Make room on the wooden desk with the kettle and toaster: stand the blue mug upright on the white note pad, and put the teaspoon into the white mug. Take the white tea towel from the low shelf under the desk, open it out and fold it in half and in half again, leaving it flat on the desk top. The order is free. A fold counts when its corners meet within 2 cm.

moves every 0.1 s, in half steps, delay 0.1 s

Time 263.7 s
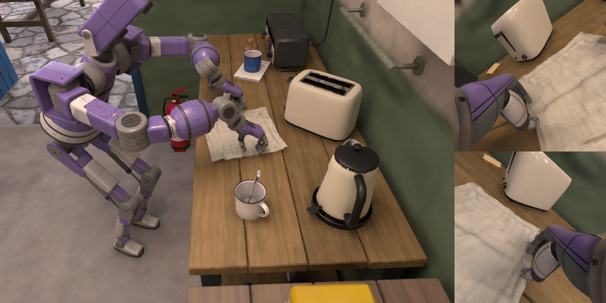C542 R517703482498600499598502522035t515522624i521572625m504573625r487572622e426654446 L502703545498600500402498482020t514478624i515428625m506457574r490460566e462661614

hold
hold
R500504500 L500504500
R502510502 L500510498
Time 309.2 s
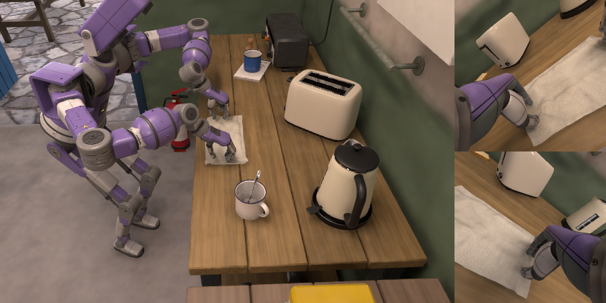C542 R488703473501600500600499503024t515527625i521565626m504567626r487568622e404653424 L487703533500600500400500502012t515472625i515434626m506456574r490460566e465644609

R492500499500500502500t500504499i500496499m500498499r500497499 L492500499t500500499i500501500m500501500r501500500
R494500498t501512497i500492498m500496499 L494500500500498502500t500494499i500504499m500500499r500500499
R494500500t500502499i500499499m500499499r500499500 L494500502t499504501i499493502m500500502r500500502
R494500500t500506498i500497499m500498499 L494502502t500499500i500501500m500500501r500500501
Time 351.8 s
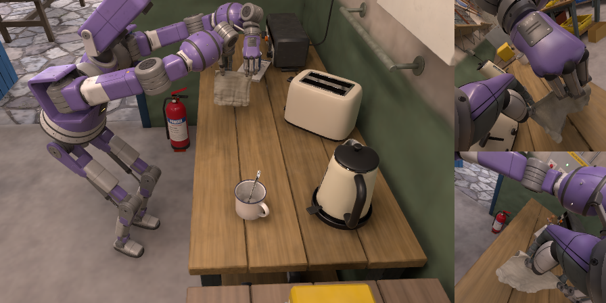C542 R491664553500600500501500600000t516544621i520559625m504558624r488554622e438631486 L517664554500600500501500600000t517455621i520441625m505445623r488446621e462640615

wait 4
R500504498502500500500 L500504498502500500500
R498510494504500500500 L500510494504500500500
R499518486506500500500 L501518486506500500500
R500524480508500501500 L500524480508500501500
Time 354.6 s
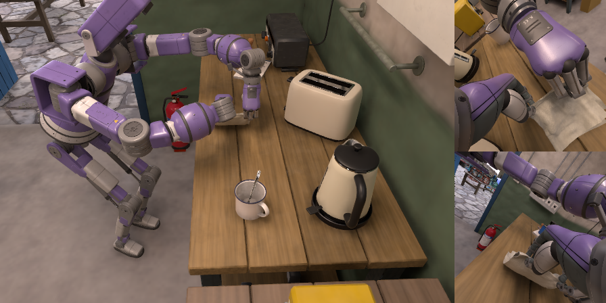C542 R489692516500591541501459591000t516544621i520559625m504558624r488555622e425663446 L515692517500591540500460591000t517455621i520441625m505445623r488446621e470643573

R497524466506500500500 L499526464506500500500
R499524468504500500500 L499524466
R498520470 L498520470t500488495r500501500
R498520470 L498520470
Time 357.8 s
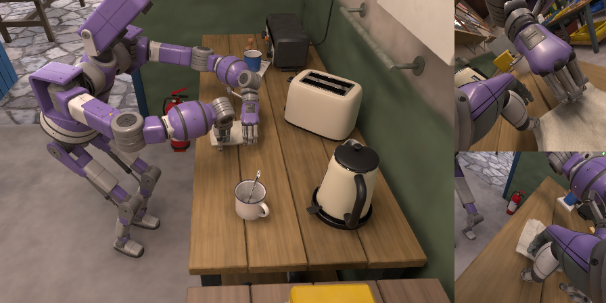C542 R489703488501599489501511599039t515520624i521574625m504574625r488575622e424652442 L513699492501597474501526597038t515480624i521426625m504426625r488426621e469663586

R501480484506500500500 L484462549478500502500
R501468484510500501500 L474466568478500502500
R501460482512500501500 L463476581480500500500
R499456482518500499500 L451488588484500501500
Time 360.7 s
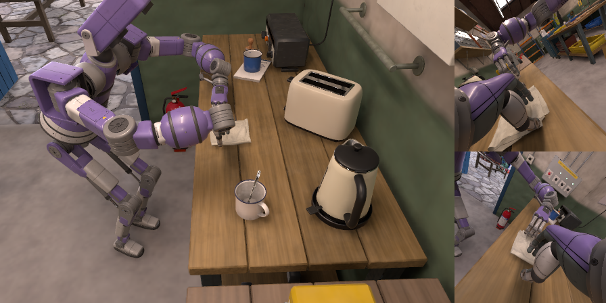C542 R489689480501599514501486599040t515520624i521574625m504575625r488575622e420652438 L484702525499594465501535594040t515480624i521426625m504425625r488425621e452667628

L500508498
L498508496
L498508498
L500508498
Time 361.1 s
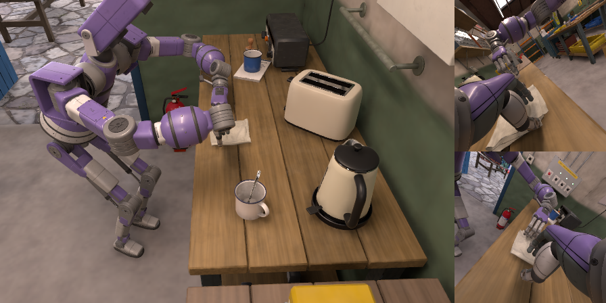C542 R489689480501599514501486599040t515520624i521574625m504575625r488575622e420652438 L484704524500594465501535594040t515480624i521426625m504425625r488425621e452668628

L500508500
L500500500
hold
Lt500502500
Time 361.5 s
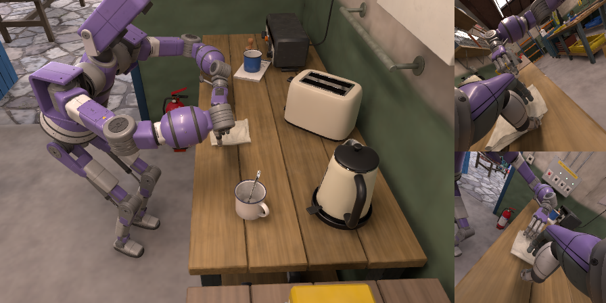C542 R489689480501599514501486599040t515520624i521574625m504575625r488575622e420652438 L485704524500594466501534594039t515480624i521426625m504425625r488425621e452668628

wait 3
L498500500t500501501
L494500500
L490500499
L488502499t501501500
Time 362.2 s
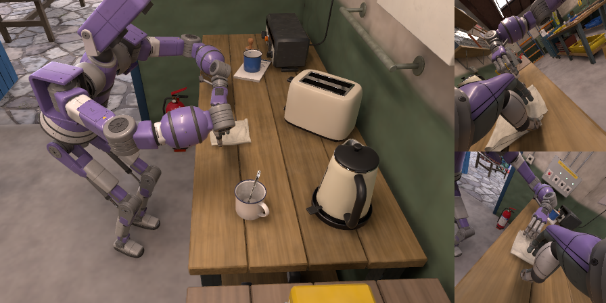C542 R489689480501599514501486599040t515520624i521574625m504575625r488575622e420652438 L484704524500594465501535594040t514481625i521426625m504425625r488425621e452668628

L488502497
L490502497
L492500497
L492500499
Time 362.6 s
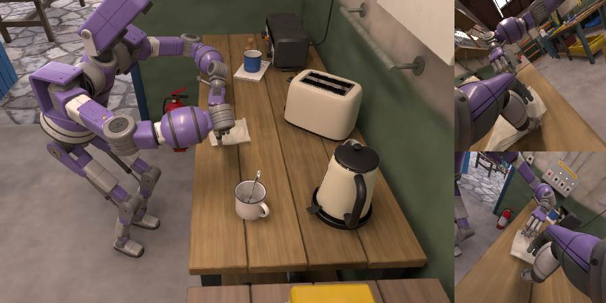C542 R489689480501599514501486599040t515520624i521574625m504575625r488575622e420652438 L482704524500594466501534594040t515481624i521426625m504425625r488425621e451668629

hold
L498502500t501501500
hold
hold
hold
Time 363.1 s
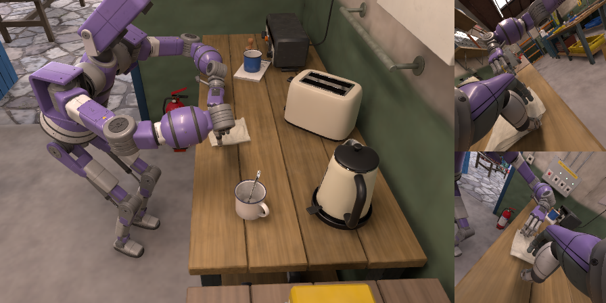C542 R489689480501599514501486599040t515520624i521574625m504575625r488575622e420652438 L481704524499594465501535594040t515481624i521426625m504425625r488425621e451668629

Rt500496501i499505502m500496498r500499499
Rt500487502i498515502m501483487r500486494
Rt500477501i496521501m502470467r501470477
Rt500474498i495525497m502475458r502467457
Rt500480497m502487464r504480454
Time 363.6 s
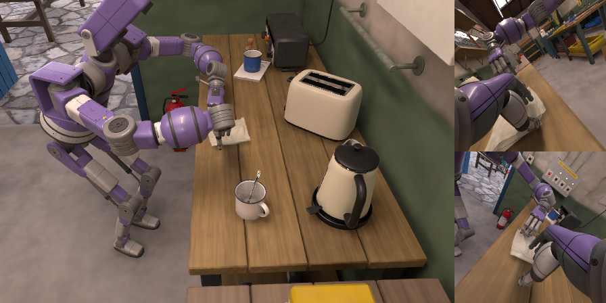C542 R489689480501599514501486599058t515499626i517596627m505546595r488546599e420652438 L481704524499594466501534594040t515481624i521426625m504425625r488425621e451668629

Rm501498484r502494468
Rm500499493r500499489
Rm500500496r500500495
Rt501502501i500497501 L500500500
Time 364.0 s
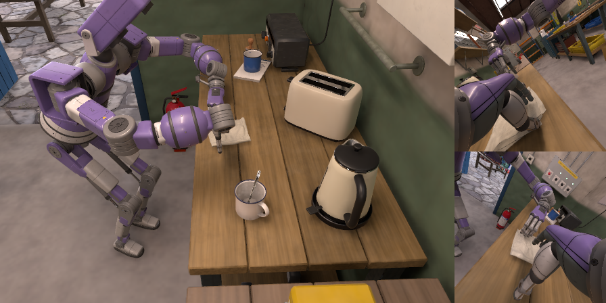C542 R489689480501599514501486599071t515488623i515605624m506543576r490539569e420652438 L481704524499594466501534594040t515481624i521426625m504425625r488425621e451668629

R500500502500502500500t500508501i499492501 L500498500
R500500504500504500500t500513501i499489501 L500494504
R499500508498506500500t500513501i500488501 L501486510
R497500512498508500500i500488500 L505478516
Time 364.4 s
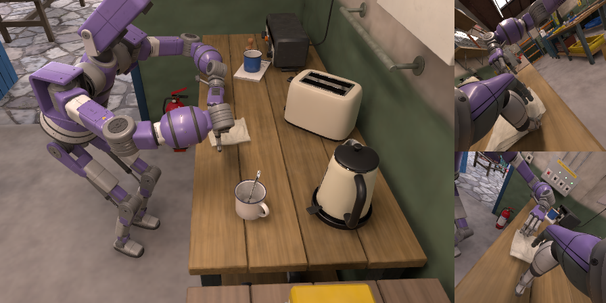C542 R489689481501599513504487599055t515499625i515594625m506544574r490540566e420652438 L481702525499594466501534594041t516481624i521426625m504425625r488425621e451667630

R497500514498510500500i500488500 L510472529t499499500
R497500514498510502500t500502498i500490500 L513472541
R499500516498510502500t500507499i500489500 L518474556
R497500518498512502500t500510500i500488500 L519480566
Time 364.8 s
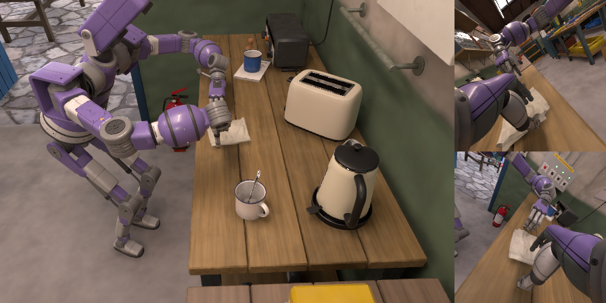C542 R488689483501599512510488599044t515504625i515582626m506544574r490540566e419652436 L483697531500594465501535594040t515481624i521426625m504425625r488425621e449665633

R494504522496514500500t500511500i500488500 L518486574
R494506530496516500500t500511500i500488500 L518492580
R491506539498518502500t500510500i500494500 L517496584
R490508543498520502500t500510500i500495500 L517498586e465474531
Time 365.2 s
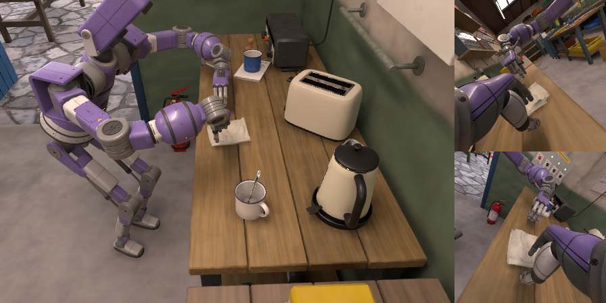C542 R487690490502600509522491597022t515519625i515566626m506544574r490540566e417652434 L487695549500594465501535594040t515481624i521426625m504425625r488425621e440661642

R488508545496522502500t500510500 L516498582
R488508547496522502500t500501499i501495499e496484496 L514496575
R488508547496522502500t500506498i501490497m500500498r500501498 L511500557
R488510547496522502500t500504500i500500499m500500501r500501500 L509498539
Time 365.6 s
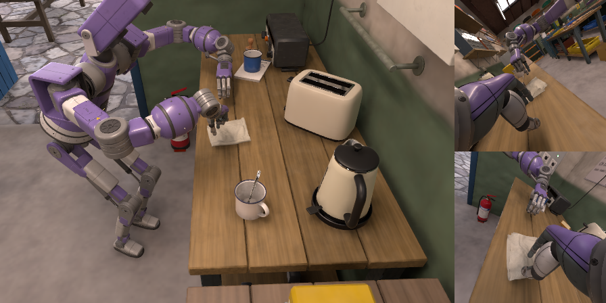C542 R484692499501600505537495593012t515525624i516561625m506544573r490540566e416649433 L490694564500594465501535594040t515481624i521426625m504425625r488425621e434657646

R488508547498522502500t500506499i500497499m500499500 L505498518
R488508545498522502500t501509498i501494498m500500498r500500498
R490508547496522502500t501514496i502487496m500500497
R490510547496522502500t500498501i500504501m500500501r500499501
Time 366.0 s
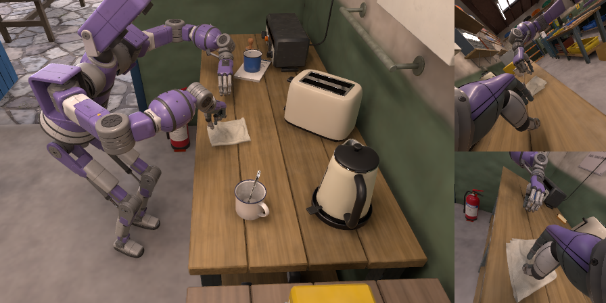C542 R482693509501600503551497586000t516536622i517553622m506544572r490541564e418646435 L491694567500594465501535594040t515481624i521426625m504425625r488425621e434657647

R488510547496522502500i498510503m500500502e515472519
R489508543496520502500t499492503
R491508541498518502500m500500501
R491512535498514502500
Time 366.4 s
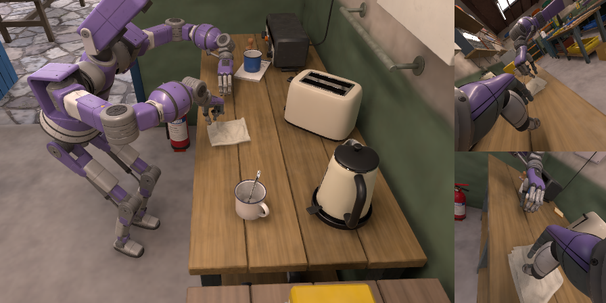C542 R480696518499600500563501578008t515530624i515563625m506544574r490540566e421642440 L491694567499594465501535594040t515481624i521426625m504425625r488425621e434656647

R494510528 L500500500
R495510518500504500500i500501500
R495510516
R497510514
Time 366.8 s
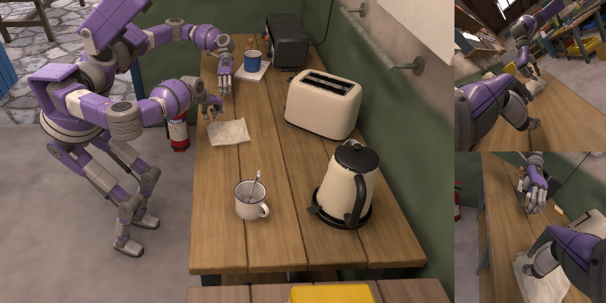C542 R479698523499600499566501575009t515530625i515563625m506543574r490540566e423641442 L491694567499594465501535594040t515481624i521426625m504425625r488425621e434656647

R497512514
R495512514
R495510514
R497508512
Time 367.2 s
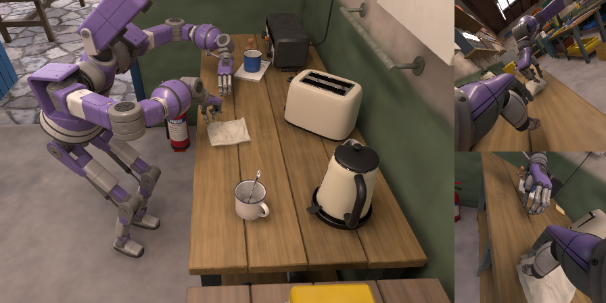C542 R478700525499600499566501575009t515530625i515563625m506543574r490540566e424642443 L491694567499594465501535594040t515481624i521426625m504425625r488425621e434656647

R497508510
R498506506
hold
R500500502
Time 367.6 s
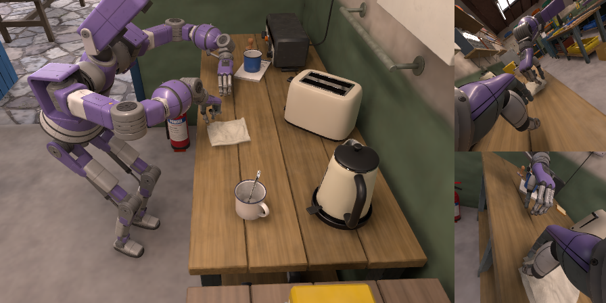C542 R478701527499600499566501575009t515530625i515563625m506543574r490540566e425643444 L491694567499594465501535594040t515481624i521426625m504425625r488425621e434656647

hold
hold
R500504500t500501500i500499500
R502508502t500505499i500497499m500500499r500500499
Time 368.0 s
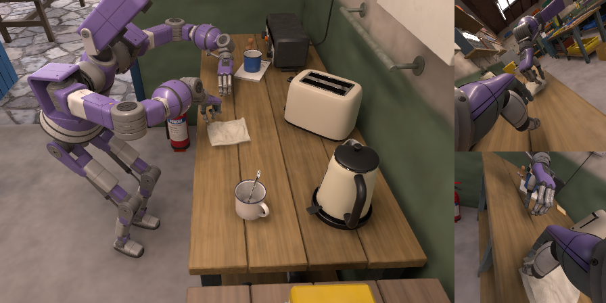C542 R478701527499600499566501575009t515530625i515563625m506543574r490540566e425643445 L491694567499594465501535594040t515481624i521426625m504425625r488425621e434656647

R502512502t500501500i500499500m499500500r500501500
R502512502t500504499i500498500r500500499
R500514502t501507498i501495499m500500498r500501498
R500514500t500499500i500501500m501500500r500500501e504498504
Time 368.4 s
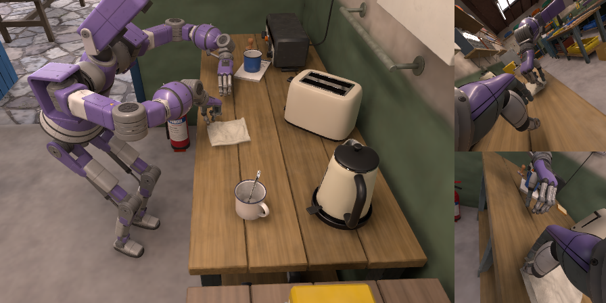C542 R478703527499600499566501575004t515533624i516561625m506543574r490540566e425644445 L491694567499594465501535594040t515481624i521426625m504425625r488425621e434656647

R500510500r500500501e502496502
R500506500m500500501
R500502500500500498500
hold
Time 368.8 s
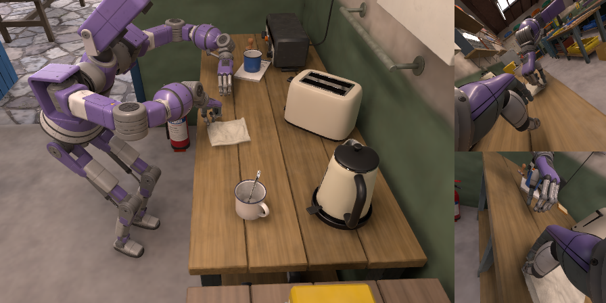C542 R478705528499600499566501575006t515532624i516562625m507544574r490540566e426644445 L491694567500594465501535594040t515481624i521426625m504425625r488425621e434656647

hold
Rt500503500i500499500
Rt501508498i501495498m500500497r500500497
R500502500t501509498i501493498
R500504500t500506498i500495499m500500497r500500497
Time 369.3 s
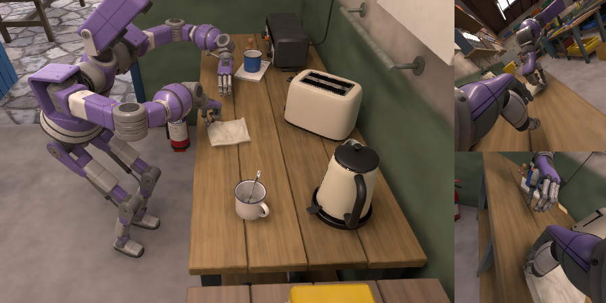C542 R478706527500600499566501575000t516536623i516559624m506544573r490540565e426645445 L491694567499594465501535594040t515481624i521426625m504425625r488425621e434656647

R500506500t499494501i499504502m500500502r500500502
R500500500t499492502m500500502
hold
Rm500500501
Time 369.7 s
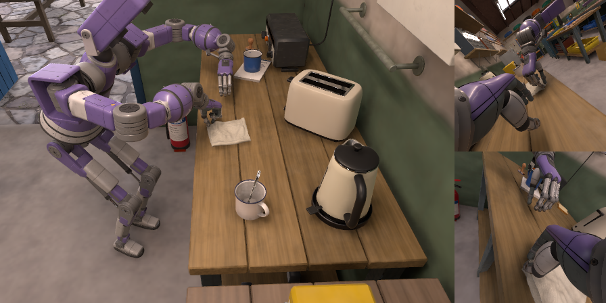C542 R478706527500600499566501575005t515533624i516561625m506544573r490540566e426645445 L491694567499594465501535594040t515481624i521426625m504425625r488425621e434656647

Rm500500501
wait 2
R500498500
R500494500i500501500
R500492500t500497500i499504500
R500490500
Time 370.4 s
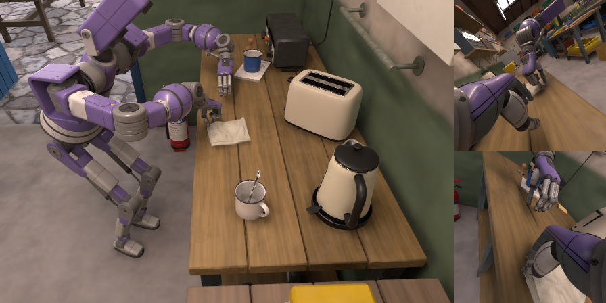C542 R478705527500600499566501575006t515532624i516562625m507544574r490540566e426644445 L491694567499594465501535594040t515481624i521426625m504425625r488425621e434656647

R500490500t500497500
Ri500501500
R500498498500498500500
R500498498
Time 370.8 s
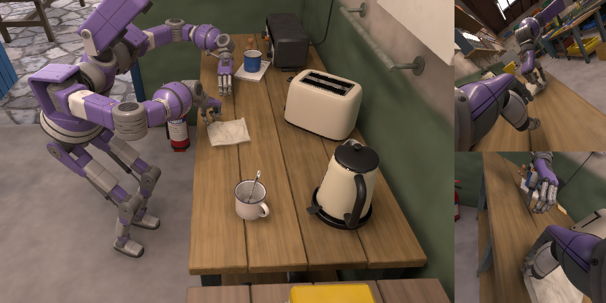C542 R478704527500600499566501575011t515529624i515565625m507544574r490540566e425644445 L491694567499594465501535594040t515481624i521426625m504425625r488425621e434656647

R500500498
hold
R500506500500498502500
R500510500
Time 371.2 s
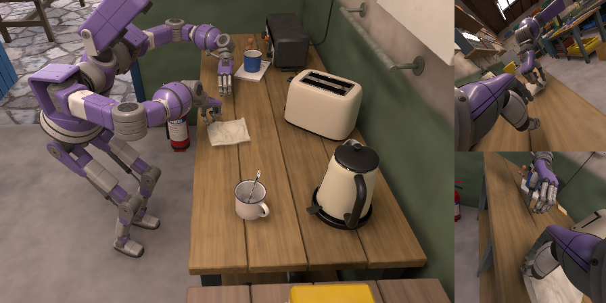C542 R478704527500600499566501575011t515529624i515565625m507544574r490540566e425644445 L491694567499594465501535594040t515481624i521426625m504425625r488425621e434656647

R502510500
R500508500
R500506500
hold
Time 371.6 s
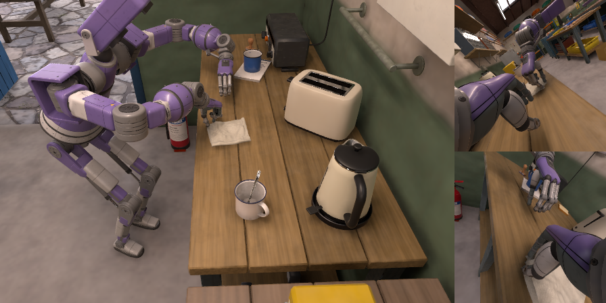C542 R478705527499600499565501576011t515529624i515565625m507544574r490540566e426645445 L491694567499594465501535594040t515481624i521426625m504425625r488425621e434656647

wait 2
R500500500
R500502500
R500506500
R500506500
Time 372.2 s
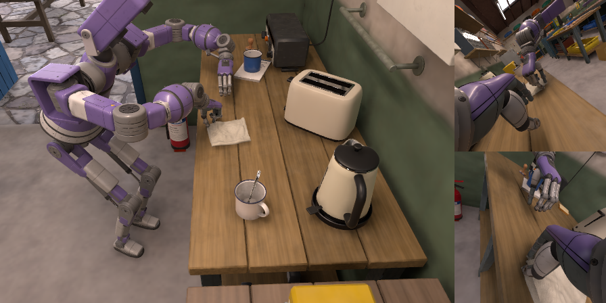C542 R478706527499600499565501576011t515529624i515565625m507544574r490540566e426646445 L491694567499594465501535594040t515481624i521426625m504425625r488425621e434656647

R500506500
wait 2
Rt500502500i500499500
R500506500498500500500t501506499i501496499
R500506500498500502500t501511497i501491497m500500497r500500497
Rt501515496i502487496
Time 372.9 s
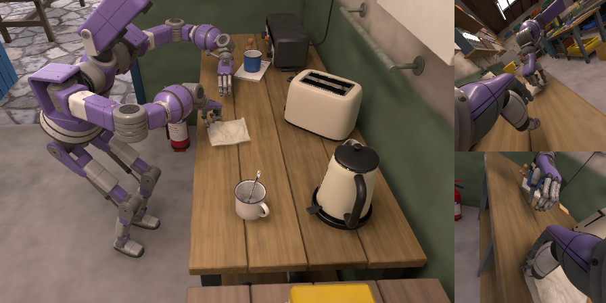C542 R478707527499600499565501576007t515531624i516563625m507544574r490540566e426646445 L490694567499594465501535594040t515481624i521426625m504425625r488425621e434656647

R500504500498500502500m500500497r500500497
R500502500498500502500m500500497r500500497
R500502500498500502500m500500497r500500497
R500504500498500502500t501505498i501495499m500500497
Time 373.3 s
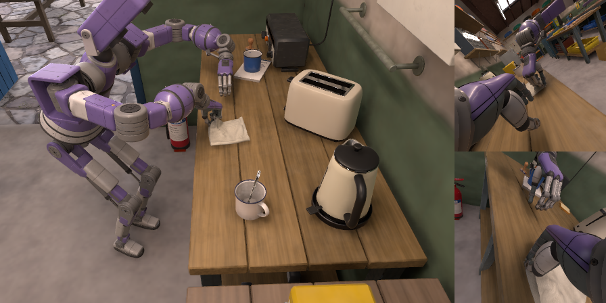C542 R478707527498600498565503576000t516540622i517555622m507544570r490540562e426646446 L491694567499594465501535594040t515481624i521426625m504425625r488425621e434656647

R500504500498500502500t501506498m500500497r500500497
Rm500500497
Ri501494498m500500497r500501497
Rt501507498m500500497
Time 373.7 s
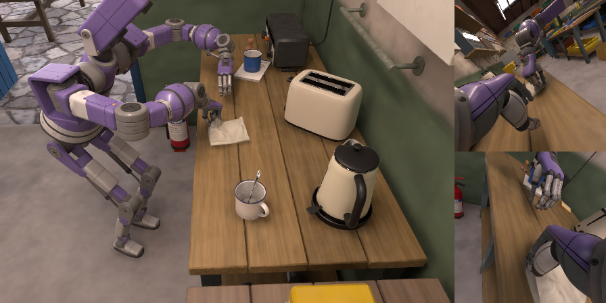C542 R478707527497600497565505576000t516540622i517554623m507544567r490541559e427645447 L491694567499594465501535594040t515481624i521426625m504425625r488425621e434656647

hold
R500500500m500501498r500501499
hold
R500498500t500507498
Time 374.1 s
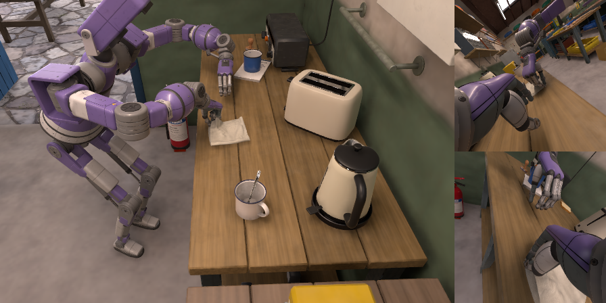C542 R478707527497600496565505576000t516540622i517554623m507544563r490542557e427645447 L491694567499594465501535594040t515481624i521426625m504425625r488425621e434656647

R498494500t500502499i500498499m500500502r500500502
R498490500t500494501i499505501m500499504r500499505
R498488502t499489502i498510502m499499509r500499505
R500486502t499489502i498510502m499499505r500499506
